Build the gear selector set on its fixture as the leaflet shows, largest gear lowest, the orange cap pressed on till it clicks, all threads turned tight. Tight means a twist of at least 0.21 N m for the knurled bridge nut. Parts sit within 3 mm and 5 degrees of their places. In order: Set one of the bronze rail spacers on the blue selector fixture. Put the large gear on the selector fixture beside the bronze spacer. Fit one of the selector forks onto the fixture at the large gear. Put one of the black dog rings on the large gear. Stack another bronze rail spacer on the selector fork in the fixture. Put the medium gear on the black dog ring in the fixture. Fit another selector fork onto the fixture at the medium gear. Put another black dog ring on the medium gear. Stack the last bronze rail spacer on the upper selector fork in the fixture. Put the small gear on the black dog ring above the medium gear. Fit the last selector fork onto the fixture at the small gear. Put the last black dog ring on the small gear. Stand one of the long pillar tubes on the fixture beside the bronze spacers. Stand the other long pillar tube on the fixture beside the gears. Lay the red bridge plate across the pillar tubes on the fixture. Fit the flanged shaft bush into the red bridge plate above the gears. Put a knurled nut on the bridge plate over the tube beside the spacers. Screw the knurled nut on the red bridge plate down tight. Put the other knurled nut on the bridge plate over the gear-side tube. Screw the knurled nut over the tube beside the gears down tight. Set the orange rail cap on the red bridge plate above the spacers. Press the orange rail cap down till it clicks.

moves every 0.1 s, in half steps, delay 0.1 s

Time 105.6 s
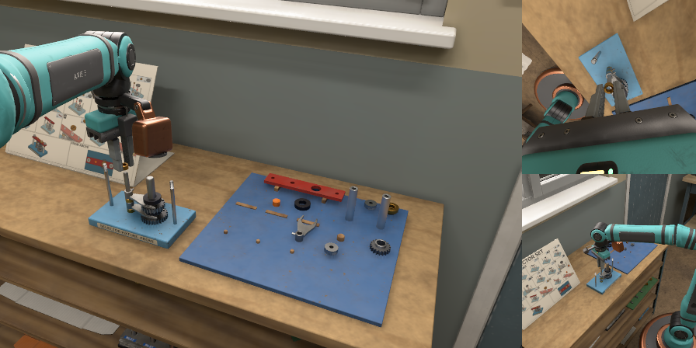C532 R433624452500600499560501580017

hold
R501502496
R501508494
R501514494
R499518496
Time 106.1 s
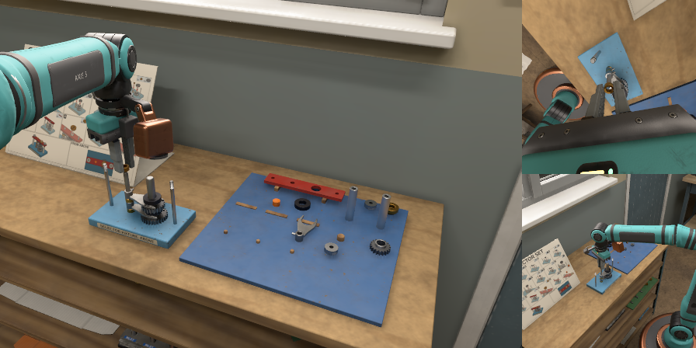C532 R433625451500600499560501580017

R499528498
R500538498
R500544498
R500542498
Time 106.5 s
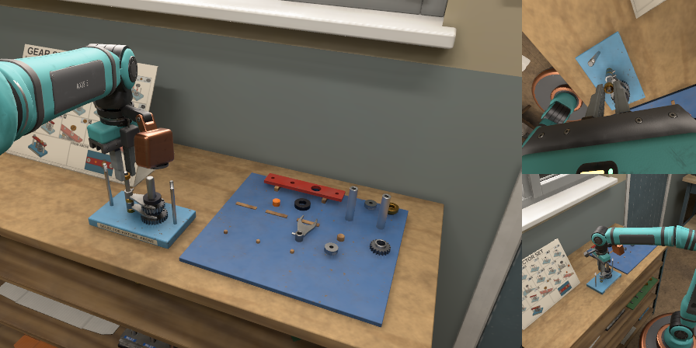C532 R433630451500600500560500580017

R499534498
R499526498
R500514498
hold
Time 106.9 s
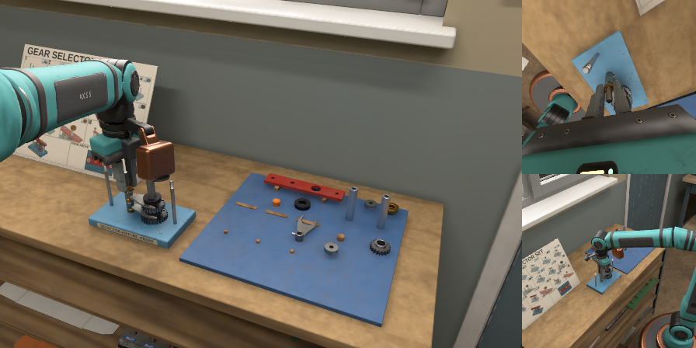C532 R433636451500600500560500580017

hold
hold
R500498498500500500510
R500496498500500500507
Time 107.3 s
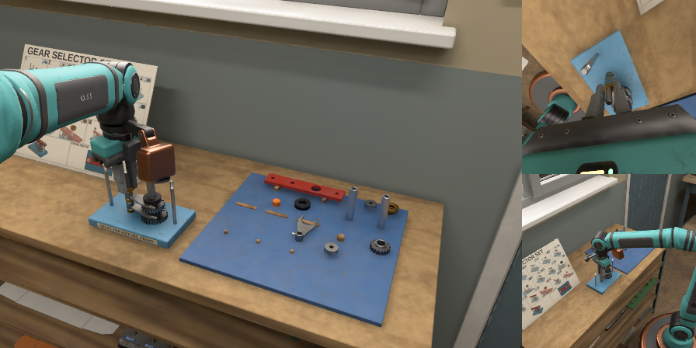C532 R433637451500600499560501580017

R500484498
R500464498
R503428497500498500500
R509398496500496500500
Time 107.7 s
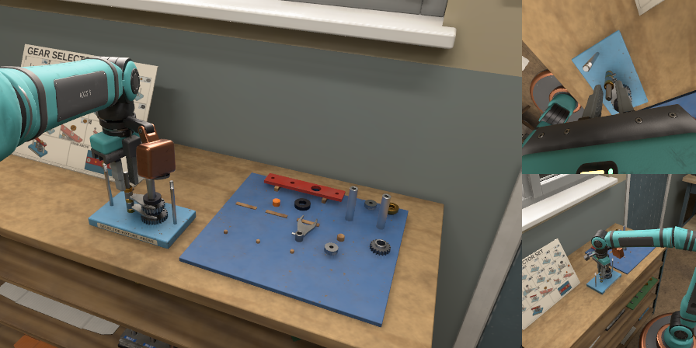C532 R433634451500600499560501580024

R533390492500490500500
R563404487500484500500
R602444481500476500500
R630482476500468500529
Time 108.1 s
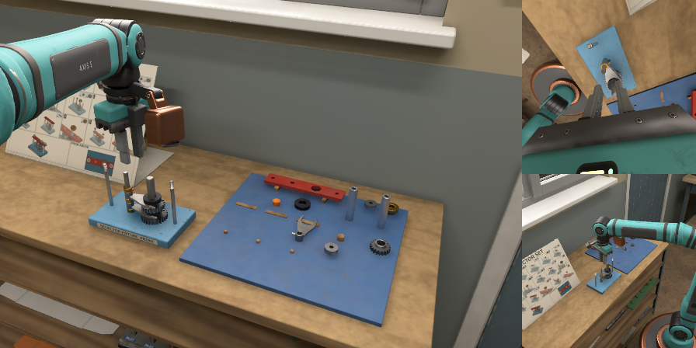C532 R440616450500600499555501584024

R648514472500464500500
R652528471500462498500
R652532471500462498500
R652534471500462498500
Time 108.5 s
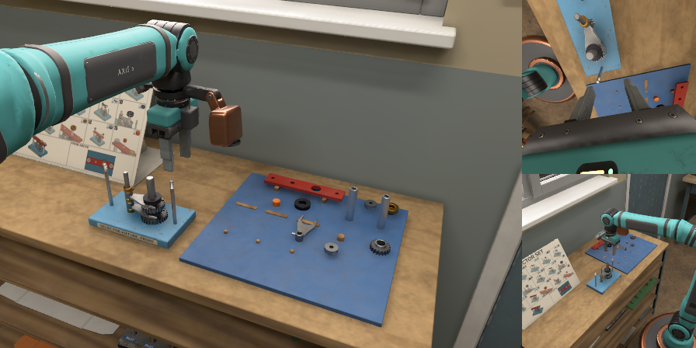C532 R465618446499600499536501593053

R652534471500462498500
R652534471500462498500
R652534473500462498500
R652534471500462498500
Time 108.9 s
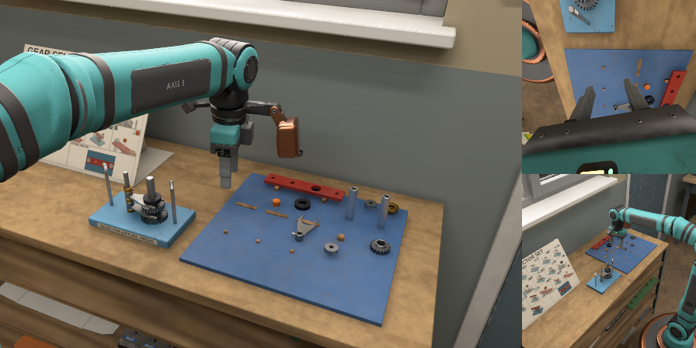C532 R492624441499600500513500599053

R652536471500462498500
R652534471500462498500
R652534471500462498500
R652534473500462498500
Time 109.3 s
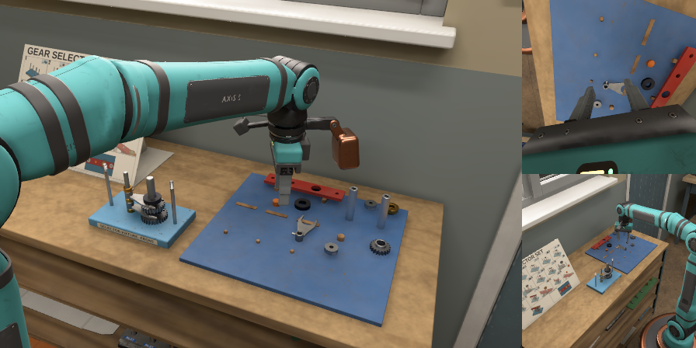C532 R518630436499600500490500599053

R652534473501462496500
R650534472501462496500
R648532472500462498500
R641532472499464498500
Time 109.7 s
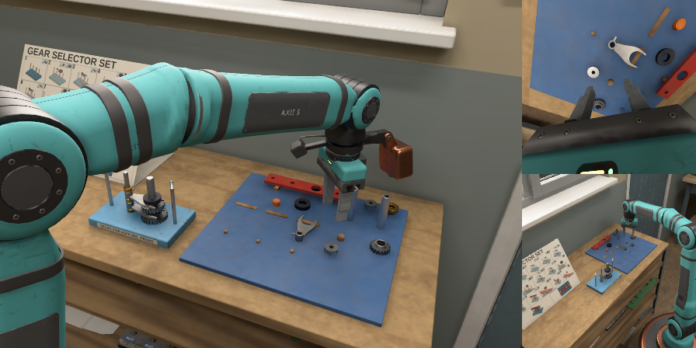C532 R545636432499600500467499594053

R622532476499470498500
R596532481500476498500
R559530488500486498500
R529528493500492498500
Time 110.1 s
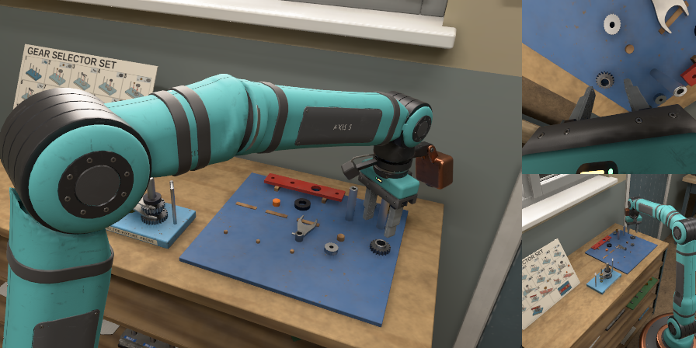C532 R566642428499600500451499587053

R507518496
hold
hold
hold
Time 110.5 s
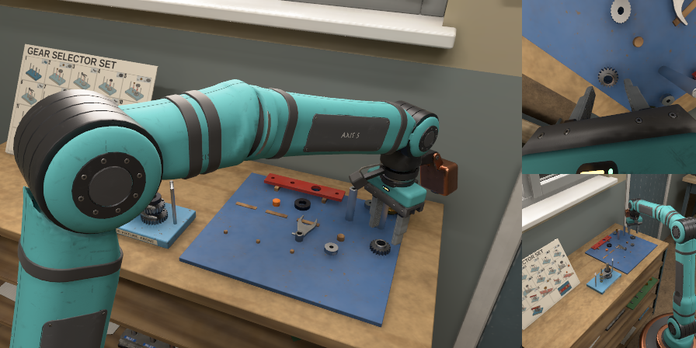C532 R568645428500600500449500586053

hold
hold
hold
R496496499
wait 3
R495508497
R493520494
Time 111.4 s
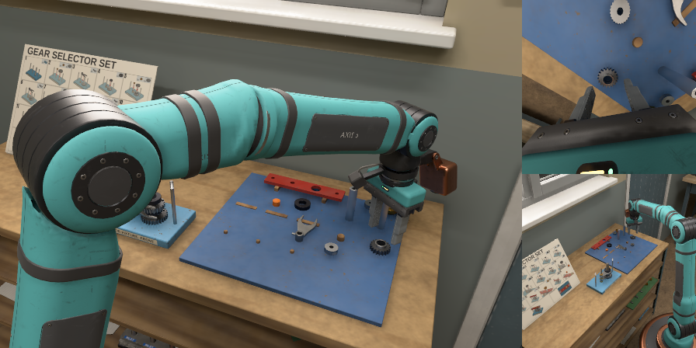C532 R568645428500600500449500586053

R492534492
R493540494
R495536495500500502500
R497524497
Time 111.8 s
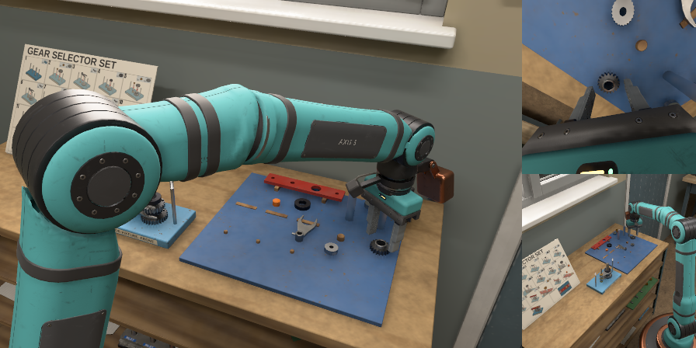C532 R567650427500600500449500586053

R499510498
hold
R498498500
R498498500500500498480
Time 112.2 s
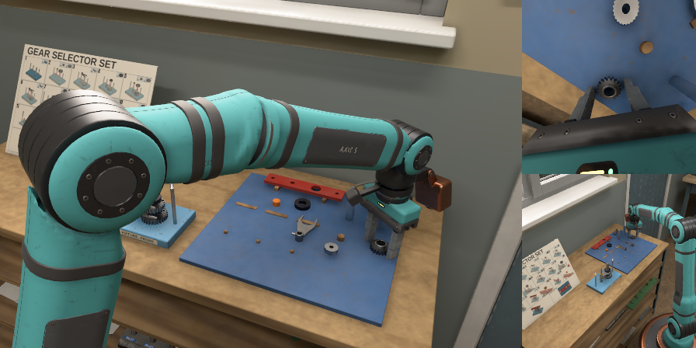C532 R567654427499600500449500586053

hold
hold
hold
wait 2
R498482500
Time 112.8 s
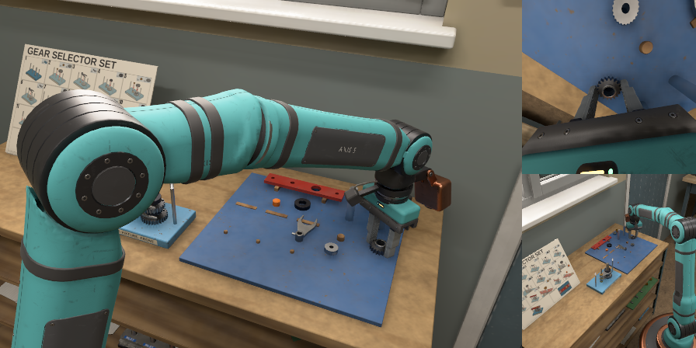C532 R567654427500600500449500586041

R494464500
R470446505500498500500
R440440507
R399444513500496500500
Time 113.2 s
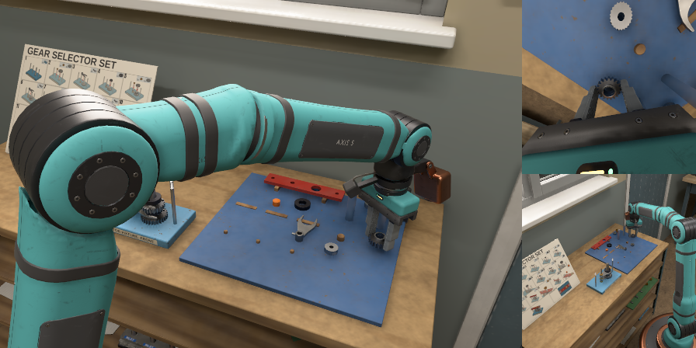C532 R564648428500600500449500586041

R371450519500496500500
R352456522
R345458524500496500500
R345458524501496502500
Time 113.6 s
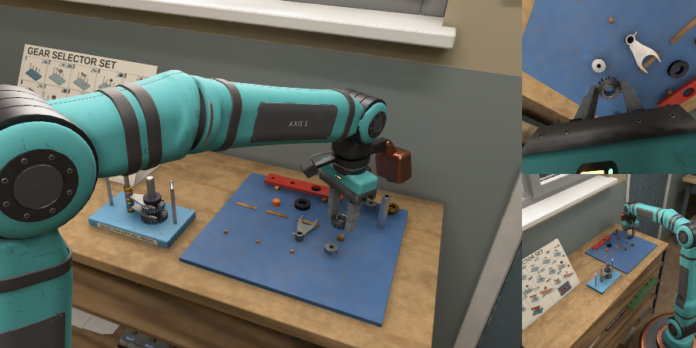C532 R542640431500600499447501585041

R343458524501494502500
R346458522
R344458522500496500500
R346458522500496500500
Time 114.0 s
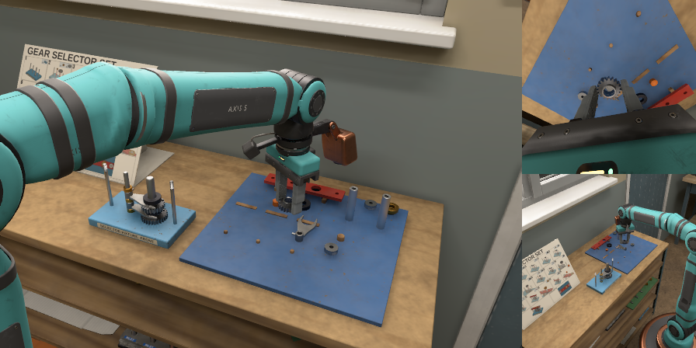C532 R515633435500600500444500583041

R343458524500494502500
R345458524501494502500
R343458524
R343458524501496502500
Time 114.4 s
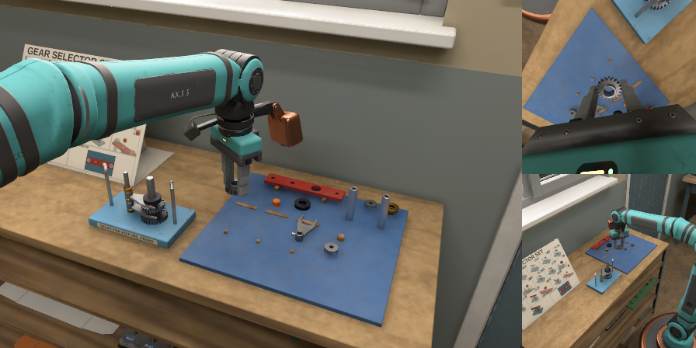C532 R488626440501600500442501581041

R346458522500496502500
R351460524500494502500
R363466520
R386488518
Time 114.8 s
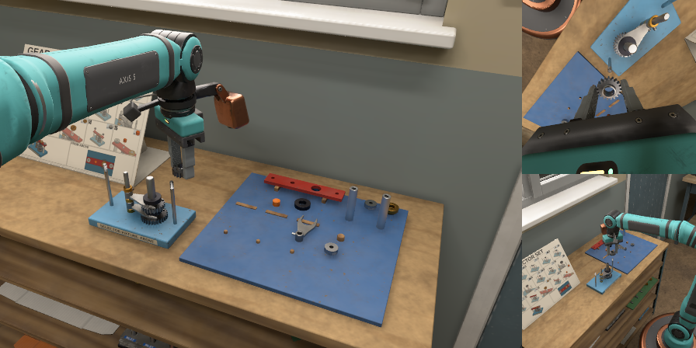C532 R462620444501600500439501580041

R412510513501498502500
R449526507
R475528502
R492518500
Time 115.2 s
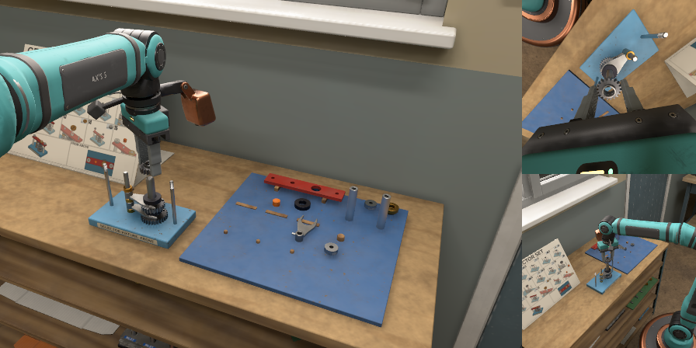C532 R448622446500600500438500579041

R498508500500500500500
hold
hold
hold
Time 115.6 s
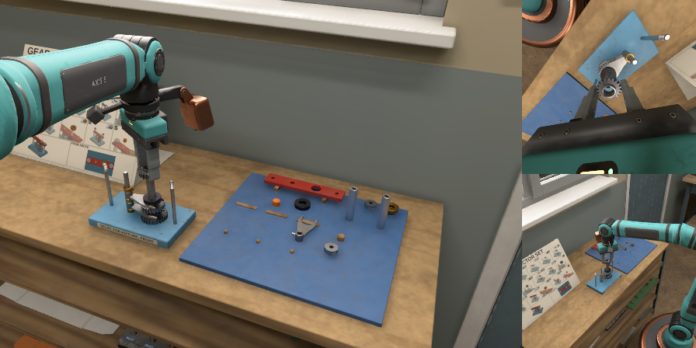C532 R447623446500600500438500579041

hold
hold
R501498496
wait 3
R500500498
R500506498
R500512498
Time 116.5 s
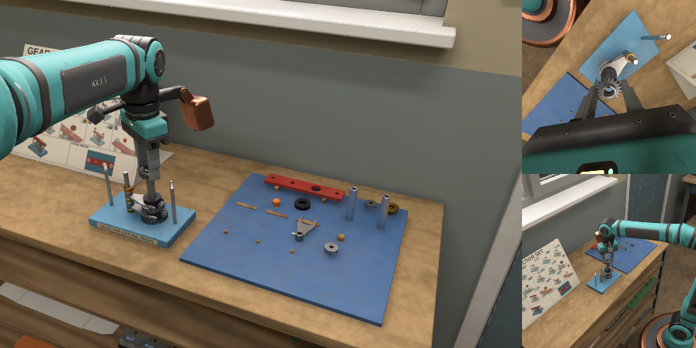C532 R447624446500600500438500579041

R498516500
R498526500500500498500
R499536498
R500544498
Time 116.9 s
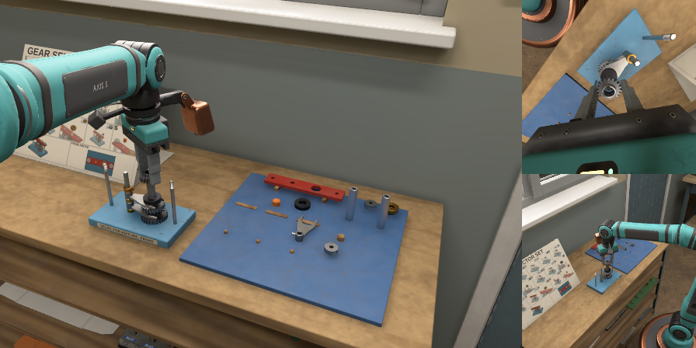C532 R447627446500600500438500579041

R500544498
R500536498
R500528498
R500516498
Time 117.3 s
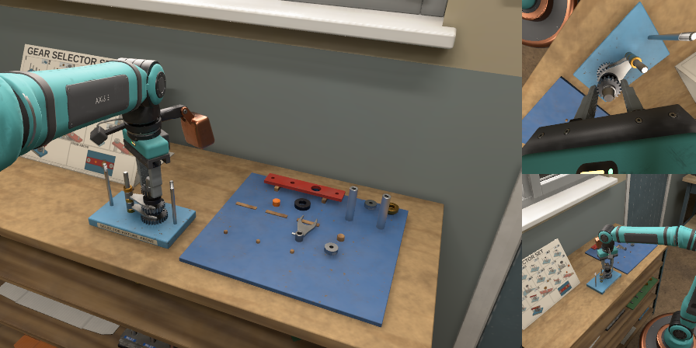C532 R447635446501600500438501579041

hold
hold
hold
R500498498500500500510
